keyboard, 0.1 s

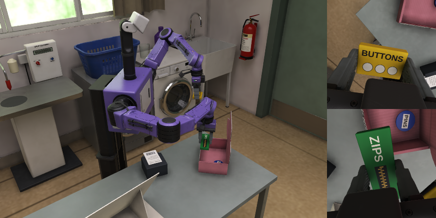R 199 892 1245, -1 100 0, 98 1 -19, 44. L 182 752 1524, 7 100 -1, -21 0 -98, 75. Base. Camera 1889, -1 49 87, 100 3 0

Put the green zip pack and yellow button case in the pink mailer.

R> d6 f14 w20 x2 L> x2
